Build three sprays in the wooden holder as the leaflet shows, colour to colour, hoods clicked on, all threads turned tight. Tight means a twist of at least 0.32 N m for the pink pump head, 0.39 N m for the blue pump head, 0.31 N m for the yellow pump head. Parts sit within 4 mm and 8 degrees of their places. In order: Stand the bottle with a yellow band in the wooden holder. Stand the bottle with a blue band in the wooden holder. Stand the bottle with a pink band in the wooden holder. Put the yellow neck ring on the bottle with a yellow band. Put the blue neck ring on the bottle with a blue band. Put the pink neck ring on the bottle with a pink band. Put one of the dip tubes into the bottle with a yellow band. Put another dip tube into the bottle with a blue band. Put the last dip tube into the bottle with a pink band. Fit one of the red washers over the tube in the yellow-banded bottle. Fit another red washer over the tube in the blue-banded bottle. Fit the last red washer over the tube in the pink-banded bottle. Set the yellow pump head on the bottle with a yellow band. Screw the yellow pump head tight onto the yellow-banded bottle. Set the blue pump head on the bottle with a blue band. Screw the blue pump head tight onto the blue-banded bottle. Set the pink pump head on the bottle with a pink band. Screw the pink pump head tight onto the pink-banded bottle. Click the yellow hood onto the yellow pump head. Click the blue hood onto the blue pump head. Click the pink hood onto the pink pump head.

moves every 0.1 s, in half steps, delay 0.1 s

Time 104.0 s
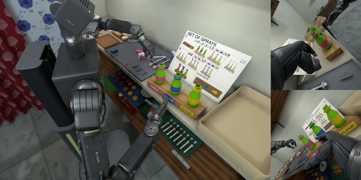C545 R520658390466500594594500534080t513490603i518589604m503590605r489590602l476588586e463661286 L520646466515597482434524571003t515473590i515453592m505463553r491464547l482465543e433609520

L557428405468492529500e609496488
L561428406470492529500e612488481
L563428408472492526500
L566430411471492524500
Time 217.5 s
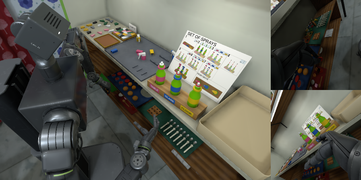C545 R506660358466500594594500534080t513490603i518589604m503590605r489590602l476588586e448662255 L435728471500600500401500511000t513466604i514455605m505462553r491464547l482465543e399612486

hold
hold
hold
L509474495499500494500
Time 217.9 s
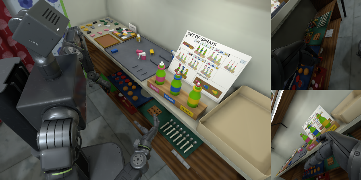C545 R506659358466500594594500534080t513490603i518589604m503590605r489590602l476588586e448661255 L435727471500600500401500511000t513466604i514455605m505462553r491464547l482465543e399612486

Re500500500 L519448493498498488500e473466494
L533420491497498480500e462446489
R498498498 L541400490498498476500e451440483
L549388489498498470500
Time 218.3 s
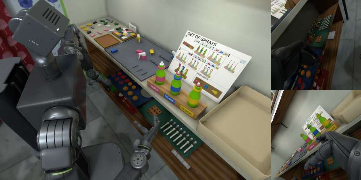C545 R506659358466500594594500534080t513490603i518589604m503590605r489590602l476588586e447661255 L440718470508600499401508510000t513466604i514455605m505462553r491464547l482465543e393604485

L551382488497498468500
L553380488495498466500
L553380488495500464500
L555380490494498462500
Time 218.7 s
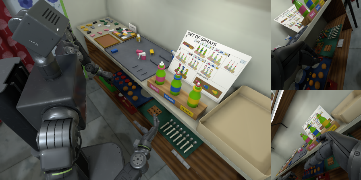C545 R506659358466500594594500534080t513490603i518589604m503590605r489590602l476588586e448661255 L449697468526597498404526508000t513466604i514455605m505462553r491464547l482465543e383593480

L555380490497498464500
L558380493498498470500
L560380495499500478500
L560386497498500484500
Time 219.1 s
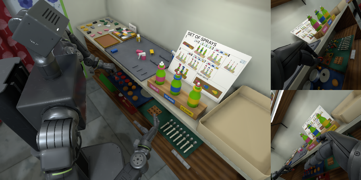C545 R506659358466500594594500534080t513490603i518589604m503590605r489590602l476588586e448661255 L460676467544590497410544507000t513466604i514455605m505462553r491464547l482465543e378585474

L558394497498500486500
L551412501498500486500
L539432502500500488500e486494488
L523458503
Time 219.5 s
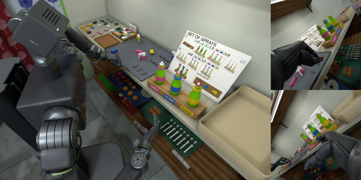C545 R506659358466500594594500534080t513490603i518589604m503590605r489590602l476588586e448661255 L470658467550586496414551506000t513466604i514455605m505462553r491464547l482465543e375581471

L510480501
hold
hold
L500498498500500498500
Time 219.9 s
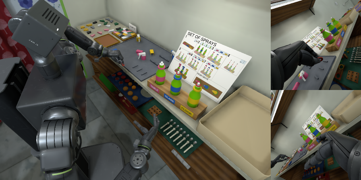C545 R506659358466500594594500534080t513490603i518589604m503590605r489590602l476588586e448661255 L472654468553585496415553506000t513466604i514455605m505462553r491464547l482465543e374581470

hold
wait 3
B501503497
B502512488
B504524476
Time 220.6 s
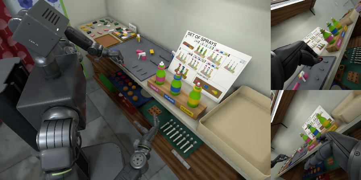C545 R506659358467500594594500533080t513490603i518589604m503590605r489590602l476588586e446661257 L473654468553585496416553507000t513466604i514455605m505462553r491464547l482465543e376581473

B507536464
L498506510498500500500 B510545454
B511553446
B512557442
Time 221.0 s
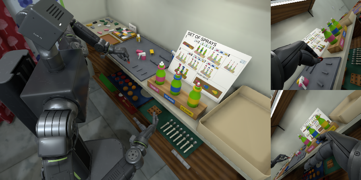C545 R505659364478500598598500522080t513490603i518589604m503590605r489590602l476588586e433661272 L486654477552585489417553517000t513466604i514455605m505462553r491464547l482465543e392581496

B513559440
B513557442
L502498498 B512553446
B510546453
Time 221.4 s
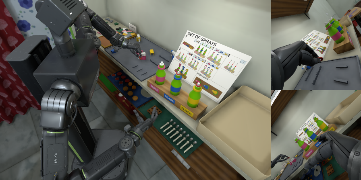C545 R507659373496500600600500504080t513490603i518589604m503590605r489590602l476588586e419661295 L507655488549585480421553531000t513466604i514455605m505462553r491464547l482465543e418581522

B508537462
B505526474
B502513486
hold
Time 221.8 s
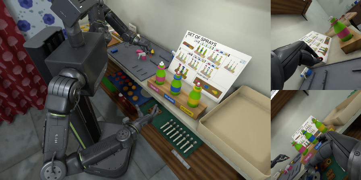C545 R509659378506500600600500494080t513490603i518589604m503590605r489590602l476588586e413661307 L521655492547585475425553539000t513466604i514455605m505462553r491464547l482465543e432581533

hold
hold
hold
L501506504
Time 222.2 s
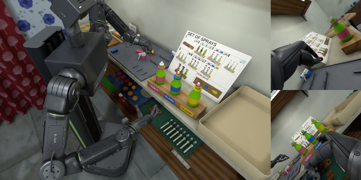C545 R508659377507500600600500493080t513490603i518589604m503590605r489590602l476588586e414661306 L521654491547585475425553539000t513466604i514455605m505462553r491464547l482465543e432581533

L499524504
L497546505500498500500
L497568507
L498578510
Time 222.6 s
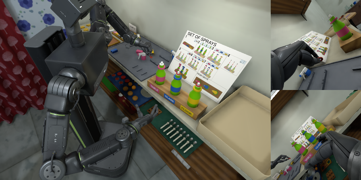C545 R508659378507500600600500493080t513490603i518589604m503590605r489590602l476588586e414661306 L521660492547585475425553539000t513466604i514455605m505462553r491464547l482465543e435585535

L497584509502498500500
L497580507
L496568503
L496552501
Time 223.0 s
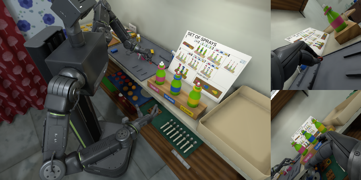C545 R508659378507500600600500493080t513490603i518589604m503590605r489590602l476588586e414661306 L521674494548584476425554538000t513466604i514455605m505462553r491464547l482465543e443593538

L498530498
hold
hold
L498498500
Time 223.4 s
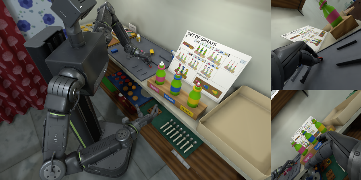C545 R508659378507500600600500493080t513490603i518589604m503590605r489590602l476588586e414661306 L520680494548585476425553538000t513466604i514455605m505462553r491464547l482465543e446596538

hold
Lt501490496i501508497
Lt500497499i500503499
L498496498t500501500i500499500
Lt500502500i500499500
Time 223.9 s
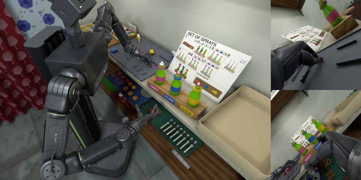C545 R508659378507500600600500493080t513490603i518589604m503590605r489590602l476588586e414661306 L520680494547585476424553538000t513466604i514454605m505462553r491464547l482465543e446596538

Lt501502500i500499500
L498498500t501502500i500498500
L498496500t500506500i499494500m500500501r500501501l500500501
Lt500511500i499489500m500500502l501502502
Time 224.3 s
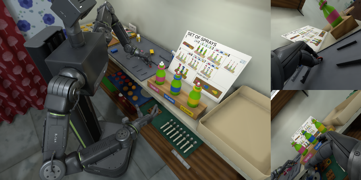C545 R508659378507500600600500493080t513490603i518589604m503590605r489590602l476588586e414661306 L520679494547585476424553538000t513469604i514452605m505462553r491464547l482465543e445595538

L498494500t500516500i499484500m500501506r500500504l500502504
L496490501t500513500m500501504r500501503l500501503
L496488501500500502500m500501506r500501506
L498490500503502510500m500500505l500500501
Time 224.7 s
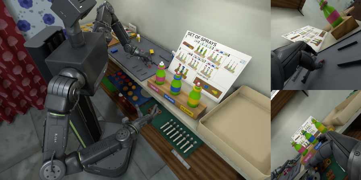C545 R508659378507500600600500493080t513490603i518589604m503590605r489590602l476588586e414661306 L520678494547585476424553538021t513484604i513437605m505463558r492466551l482467546e444594538

L500494500509502519500r500500504l500500501
L504496499516502526500r500500502l501500501
L504496499519504532500l501500501
L504496499521504535500l500500501
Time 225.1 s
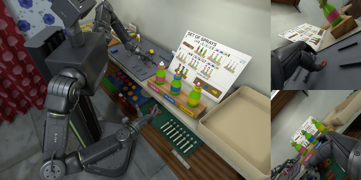C545 R508659378507500600600500493080t513490603i518589604m503590605r489590602l476588586e414661306 L520677494537591481419541542024t513486604i512435605m505463562r492466555l482467548e443592538

L504494497520506538500l500500501
L503494495520506538500l500500502
L505496495520506538500
L505498493519504536500
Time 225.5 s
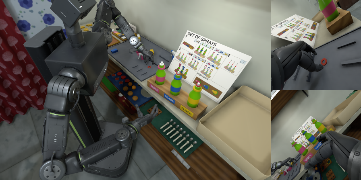C545 R508659378507500600600500493080t513490603i518589604m503590605r489590602l476588586e414661306 L520677495515599492414516548024t513486604i512435605m505463562r492466555l482467549e455580534

L505500491517504532500
L503500491511504523500
hold
hold
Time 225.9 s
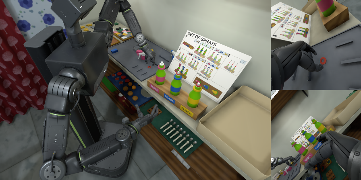C545 R508659377507500600600500493080t513490603i518589604m503590605r489590602l476588586e414661306 L521677494497600502414496551024t513486604i512435605m505463562r492466556l482467550e469570526

hold
hold
hold
Lt500502501i500496501
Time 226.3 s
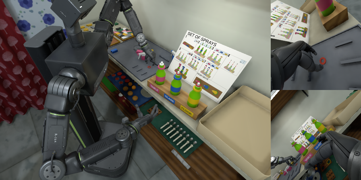C545 R508659378507500600600500493080t513490603i518589604m503590605r489590602l476588586e414661306 L521677494496600502414496551024t513486604i512435605m505463562r492466556l482467550e469570526

Lt500510501i500489501
Lt500518500i500481499
Lt500520498i500481498
Lt500515498
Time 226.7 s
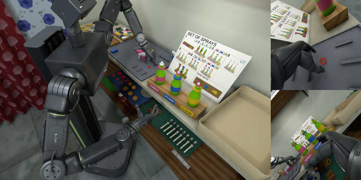C545 R508659378507500600600500493080t513490603i518589604m503590605r489590602l476588586e414661306 L521677494496600502414496551050t513502605i512417605m505463562r492466556l482467550e469570526

hold
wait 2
Lt500498501i500506502
Lt500493501i500512496
Lt500490498i500514491
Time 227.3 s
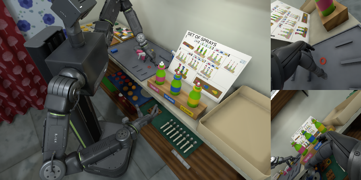C545 R508659378507500600600500493080t513490603i518589604m503590605r489590602l476588586e414661306 L521677494496600502414496551058t513509604i512415605m505463562r492466556l482467550e469570526

Lt500489494i500511487
Li501509490
Li501503495
Li501503498
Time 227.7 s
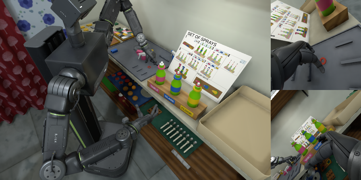C545 R508659378507500600600500493080t513490603i518589604m503590605r489590602l476588586e414661306 L521677494496600502414496551031t516492604i513432592m505463562r492466556l482467550e469570526

Lt499503490i500503499
Lt499499488i500503500
Lt500491491
Lt500499500i500502500
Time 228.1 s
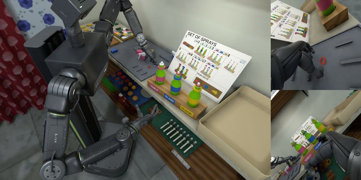C545 R508659378507500600600500493080t513490603i518589604m503590605r489590602l476588586e414661306 L521677494496600502414496551031t513493594i513435591m505463562r492466556l482467550e469570526

Lt500497501i501505499m500500498r500500498l500500499
Lt500498498i500500501m500500501r499500500l501500500
Lt500499496i500498500m500500501r500500501
Lr500500501l500500501
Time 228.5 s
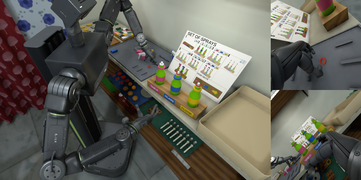C545 R508659378507500600600500493080t513490603i518589604m503590605r489590602l476588586e414661306 L521677494496600502414496551025t513488593i514437592m505463562r491466555l482467550e469570526

Lt500499499i500499500
Lt501497500
hold
Lt500499500
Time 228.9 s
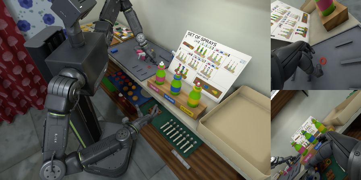C545 R508659378507500600600500493080t513490603i518589604m503590605r489590602l476588586e414661306 L521677494496600502414496551024t514486591i514435592m505463563r492466556l482467550e469570526

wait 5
L496498499
hold
hold
hold
L496512501
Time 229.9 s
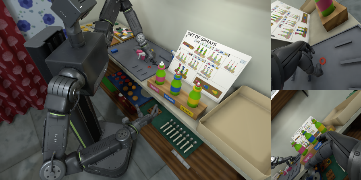C545 R508659378507500600600500493080t513490603i518589604m503590605r489590602l476588586e414661306 L520677494496600502414496551024t513486591i514435592m505463563r492466556l482467550e469570526

L496528501
L496538501
L496538501
L496528501
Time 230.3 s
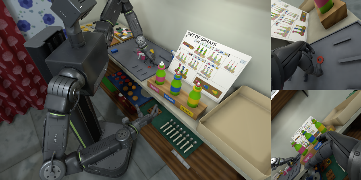C545 R508659378507500600600500493080t513490603i518589604m503590605r489590602l476588586e414661306 L520683494496600502414496551024t513486591i514435592m505463563r492466556l482467550e472574528

L496520501
hold
hold
hold
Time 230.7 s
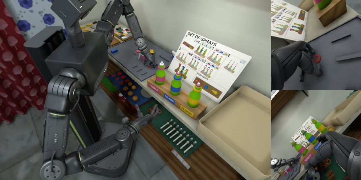C545 R508659378507500600600500493080t513490603i518589604m503590605r489590602l476588586e414661306 L520685494496600502414496551024t513486591i514435591m505463563r492466556l482467550e473576528

Lt500498500i500503500
Lt500496500i500505501
hold
Lt501497500i501505500
Li501505500
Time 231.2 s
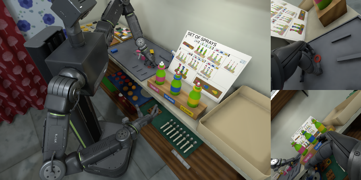C545 R508659377507500600600500493080t513490603i518589604m503590605r489590602l476588586e414661306 L520685494496600502414496551019t513483591i514439592m505463563r492466556l482467550e473576528

Lt501498500i501505500
Lt500497500i500505500
Lt500497500i500505500
Lt500497500i500505500
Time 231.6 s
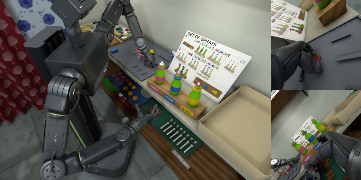C545 R508659378507500600600500493080t513490603i518589604m503590605r489590602l476588586e414661306 L520685494496600502414496551012t514479591i515445591m505463563r492466556l482467550e473576528

Lt500497500i500505500
Lt500500499i500501499
Lt500497498i501503498m500500498r500500498l501500498
Li501503498m500500497
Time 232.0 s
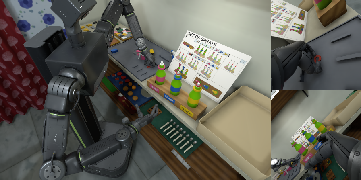C545 R508659378507500600600500493080t513490603i518589604m503590605r489590602l476588586e414661306 L520685494496600502414496551011t514479591i515447591m505463562r492466555l482467550e473576528

L498494498t501495499i501504499r500500497l501500498
L500490498t500496498m500500497l500500498
L498482498i500505498m500500497r500500498l500500498
L498478498r500500498l500500498
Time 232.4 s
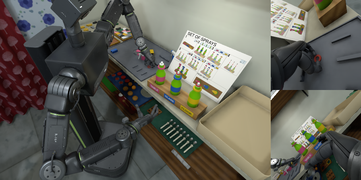C545 R508659378506500600600500494080t513490603i518589604m503590605r489590602l476588586e414661306 L520684494496600502414496551010t514478591i515446592m505463558r492466552l482467547e473575528

L498474500m500500497r500500498l500500498
L498472500
L498470500m500500498r500499498l500499498
L498470500
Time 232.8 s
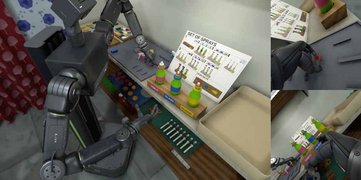C545 R508659378506500600600500494080t513490603i518589604m503590605r489590602l476588586e414661306 L520679494496600502414496551010t515478591i514446592m505463555r492466550l482467545e470571527

L498478498
hold
Lm500499499r500499499
hold
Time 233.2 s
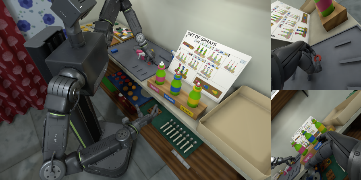C545 R508659378507500600600500493080t513490603i518589604m503590605r489590602l476588586e414661306 L520677494496600502414496551011t515478591i514446592m505462554r492465549l482466544e469569526

hold
L498472500500504498500
L498442500500508500500
L498410498498514500500
L499394494496520501500
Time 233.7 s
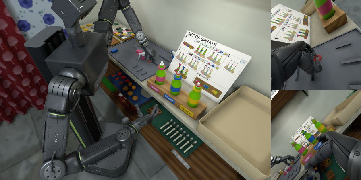C545 R508659378506500600600500494080t513490603i518589604m503590605r489590602l476588586e414661306 L520669494496600502417496555011t515478591i514446592m505462554r492465548l482466544e462565526

L504410483494530501500
L508440474494538503500e466526519
L514478470495544505500
L516506469496546503500
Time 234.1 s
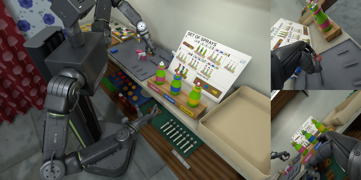C545 R508659378507500600600500493080t513490603i518589604m503590605r489590602l476588586e414661306 L521657490495600500430497571011t515478591i514446592m505462554r492465548l482466544e453568529

L517528465496546503500
L516540461498546502500
L516542459498546502500
L518536459498546500500
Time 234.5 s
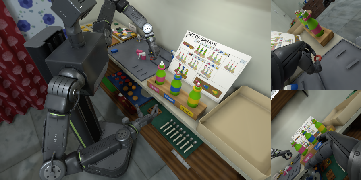C545 R508659378507500600600500493080t513490603i518589604m503590605r489590602l476588586e414661306 L525663484493600500453497588011t515478591i514446592m505462554r492465548l482466544e461581534

L522522456496546501500
L525502454496542503500
L532466445496524503500
L542430439497502505500
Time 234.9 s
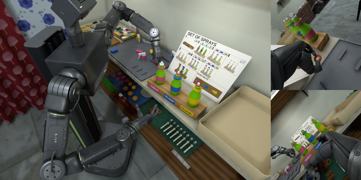C545 R508659378507500600600500493080t513490603i518589604m503590605r489590602l476588586e414661306 L529664476492600500477498597008t514476590i515448591m505462554r492465548l482466544e469601536

L544402441497488505500t500497499i500504499l500499500
L542390443497484505500i500503500e565606464
L533384438499486504500t500497502i500502502m500501508r500501507l501501506e579550458
L524386430499490504500t500497502i500503502e583500459
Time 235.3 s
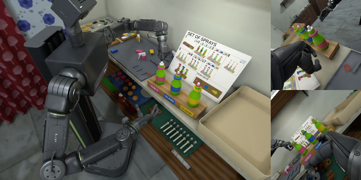C545 R508659378507500600600500493080t513490603i518589604m503590605r489590602l476588586e414661306 L537646465489599497470499595003t514473589i516453590m506463556r492465550l482466545e479621531

L510398420499496504500t500496501i500503501r500501506e576472465
L499432437497500505500t500496500i500505500e551468476
L495468466498502502500t500495500
Lt500496500i500503500
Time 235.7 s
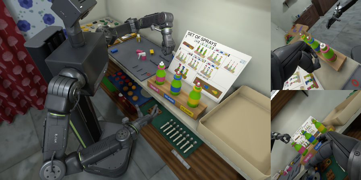C545 R508659377507500600600500493080t513490603i518589604m503590605r489590602l476588586e413661306 L538633454486599497469499595000t514468591i516457592m506463562r492466556l483467550e490617526

L498498500t500496500
Lt500500499i500501499
L498498500t501498498i501503497r500500499l500500499
L492486501502508500500t500501499i500500499e499482504
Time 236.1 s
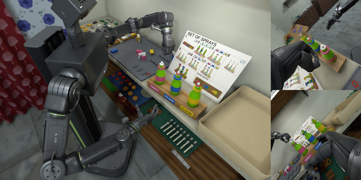C545 R508659378507500600600500493080t513490603i518589604m503590605r489590602l476588586e413661306 L538632454486599496469499595000t514467590i516457592m506463562r492466556l483467550e490617526

L485470508502518498500t500509502i499489501l500501500e499456506
L476476518501530496500t499516501i497481500e488446514
L468496527501538494500t499517500r500500501l500500501e475460520
L459522534501542494500i498488499e465476523
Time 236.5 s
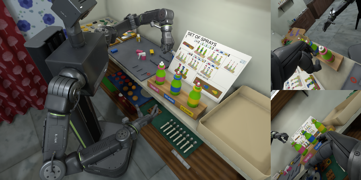C545 R508659377507500600600500493080t513490603i518589604m503590605r489590602l476588586e413661306 L535629457488599499484499599016t514481591i514441592m505463562r492466555l482468550e488610528

L451540540501544496500e461486524
Re502500500 L450548542501546496500e457486523
L448552542499546496500i500499500e457486521
Re500500502 L449554540499544496500e460484518
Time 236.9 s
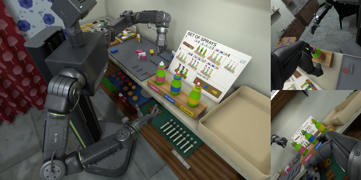C545 R508659378506500600600500494080t513490603i518589604m503590605r489590602l476588586e413661306 L527637464492600503512498599024t513486591i513436591m505463562r492466556l482467550e480607532

Re500502502 L451558538499544496500e464486515
L458564532501544494500e475494510
L465574525501544494500e488502504
L474584518499546496500e504504499
